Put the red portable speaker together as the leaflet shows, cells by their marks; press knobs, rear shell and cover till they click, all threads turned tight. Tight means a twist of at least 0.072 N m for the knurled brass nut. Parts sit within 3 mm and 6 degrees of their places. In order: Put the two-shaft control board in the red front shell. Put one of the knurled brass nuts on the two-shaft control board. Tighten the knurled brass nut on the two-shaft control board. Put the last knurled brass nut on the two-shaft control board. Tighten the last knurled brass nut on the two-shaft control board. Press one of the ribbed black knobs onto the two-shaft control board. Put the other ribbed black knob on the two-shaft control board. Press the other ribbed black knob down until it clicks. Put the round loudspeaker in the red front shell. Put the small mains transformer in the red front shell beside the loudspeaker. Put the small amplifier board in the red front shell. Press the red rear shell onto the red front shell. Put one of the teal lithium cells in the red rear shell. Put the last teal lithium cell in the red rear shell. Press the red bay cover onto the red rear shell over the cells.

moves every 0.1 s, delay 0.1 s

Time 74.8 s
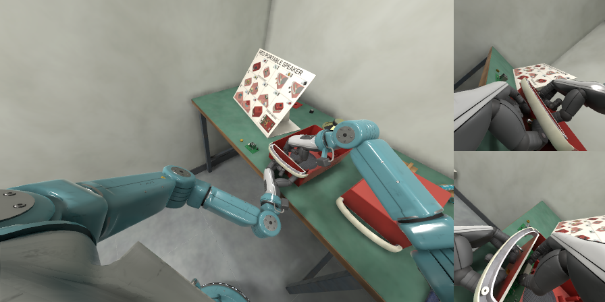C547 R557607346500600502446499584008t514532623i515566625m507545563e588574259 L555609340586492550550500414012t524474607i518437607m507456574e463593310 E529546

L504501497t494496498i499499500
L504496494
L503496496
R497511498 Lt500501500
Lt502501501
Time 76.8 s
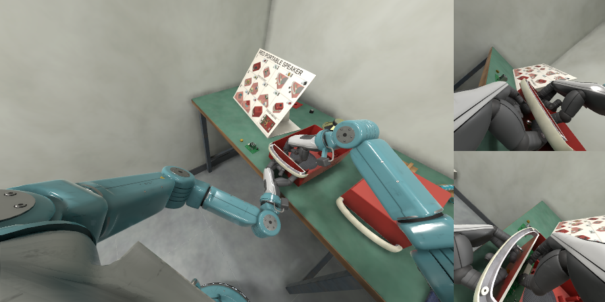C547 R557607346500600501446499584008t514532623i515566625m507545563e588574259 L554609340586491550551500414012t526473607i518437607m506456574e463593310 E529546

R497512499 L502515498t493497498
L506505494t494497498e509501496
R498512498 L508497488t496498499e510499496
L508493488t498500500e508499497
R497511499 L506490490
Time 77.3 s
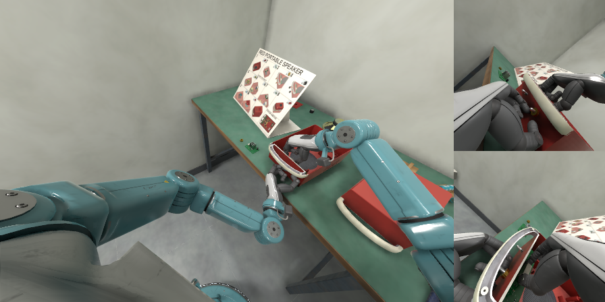C547 R557607346500600501446499584009t514532623i515566625m507545563e588573259 L557611336586493551551500414009t517470606i518436607m506456574e465594308 E529546

L503487494t501501500i500501500
L503483498
L501485502i501507498
L500492505i501509497
L496498511i501508497
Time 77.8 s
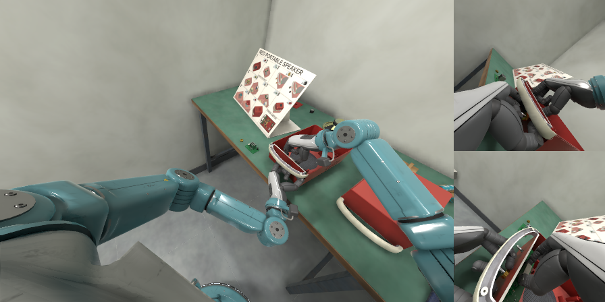C547 R557607346500600501446499584009t514532623i515566625m507545563e588573259 L557605335586493551551500414010t518471606i517435608m506456573e465593309 E529546

L493503516i501503499
L493508516i500501500
L494512513i500499500m501500501
L497515508i499498501m500500501e499500500
L498518505t497498500e502501498
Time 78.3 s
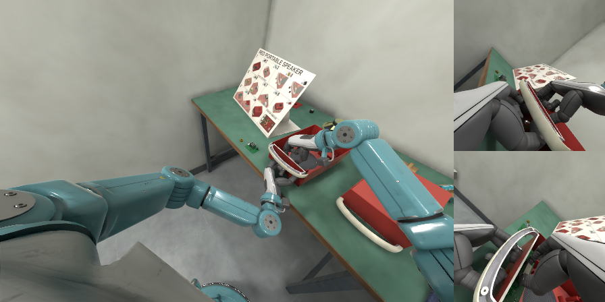C547 R557607346500600501446499584008t514532623i515566625m507545563e588573259 L554608340586492550551500414011t522473607i518437607m506456574e462593310 E529546

L500517502t493497500
L502515498t490496499i500499500
R498512499 L503506497t490496498
R498512498 L504495494
L503496495t500501500
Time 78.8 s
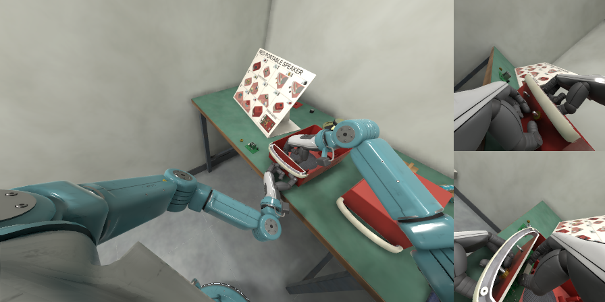C547 R557607346500600501446499584009t514532624i515566625m507545563e588573259 L555611338586493551551500414009t516470606i518435608m506456575e464594308 E529546

R498511499 Lt502501500
hold
hold
L500499501498501498500
L501496501497501496500
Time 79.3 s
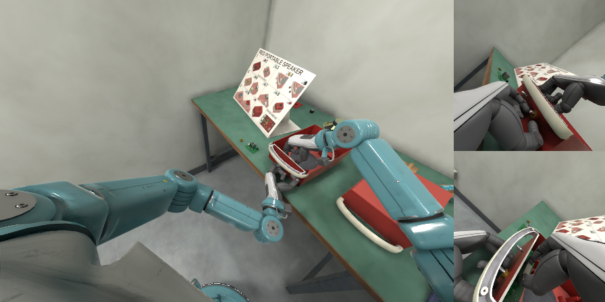C547 R557607346500600501446499584009t514532623i515566625m507545563e588573259 L556611337586493551551500414010t518471606i518435608m506456575e464594308 E529546

L500496502496501495500
L500496501496502495500
hold
L500500501499500499500
hold
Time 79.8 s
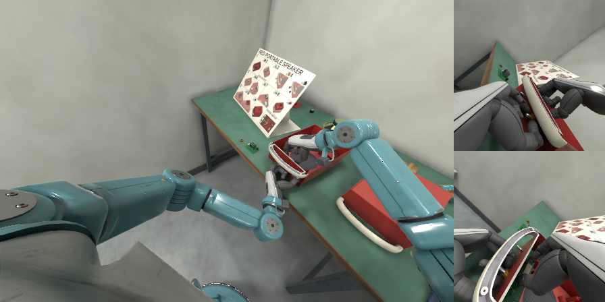C547 R557607346500600501446499584009t514532623i515566625m507545563e588573259 L556608337586489549549492413010t518471606i518435608m506456575e463594309 E529546

hold
Lt500498500i500503500
Lt500495500i500505500
hold
Li501505500
Li500503500
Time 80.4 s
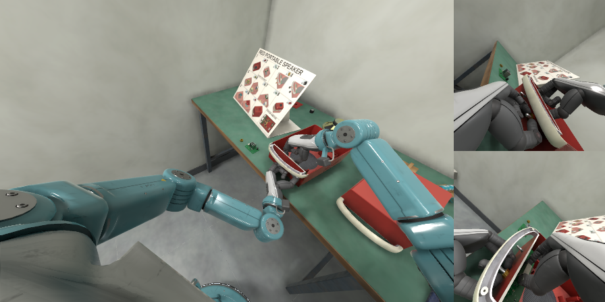C547 R557607346500600501446499584009t514532623i515566625m507545563e588573259 L556608337586489550549492413004t518466606i518439608m506456575e463594309 E529546

Lt500499500i500500499
Lt500502500i500502499m500500499
Lt501500499i501504498m500500497
Lt501499498i501505498
Lt500497499i501505498m500500497
Lt500497499i501505498m500500497
Lm500500497
Lm500500497
